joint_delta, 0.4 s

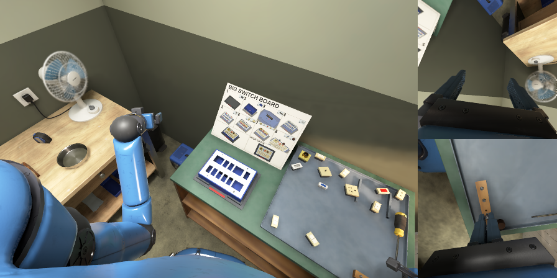R joints 71 4 103 0 -106 39, 201 -574 74, 0 -1 -100, 94 -35 1, 8. L joints 17 6 133 0 -87 0, 542 358 319, 75 23 -62, -30 96 0, 94. Torso joints 737. Base. Camera 102 15 854, 58 13 -80, 21 -98 0

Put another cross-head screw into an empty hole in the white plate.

R358453629503428518492
